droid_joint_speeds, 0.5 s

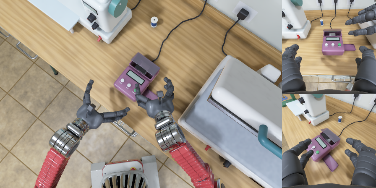R joints 23 25 -17 123 -165 81 -65, 586 -221 166, 81 10 -58, 10 -99 -3, 92, tips 18 -54 147, 18 54 146, -18 54 146, -18 -54 147. L joints 28 6 -32 109 -156 68 -94, 571 -52 147, 63 -58 -51, -70 -71 -5, 126, tips 18 85 140, 18 -85 140, -18 -85 140, -18 85 140. Torso joints 510. Camera 398 -158 1031, 19 -2 -98, -13 -99 0

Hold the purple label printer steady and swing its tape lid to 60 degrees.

[0.62, 0.33, -0.79, -0.27, 0.02, 0.13, 0.82, 0.26, 0.000, 0.000, 0.000, 0.000, 0.000, 0.000, 0.000, 0.000, 0.000, 0.000, 0.000, 0.000, 0.04, -0.12, -0.08, -0.21, -0.04, 0.03, 0.04, 0.00, 0.000, 0.000, 0.000, 0.000, 0.000, 0.000, 0.000, 0.000, 0.000, 0.000, 0.000, 0.000, -0.001]
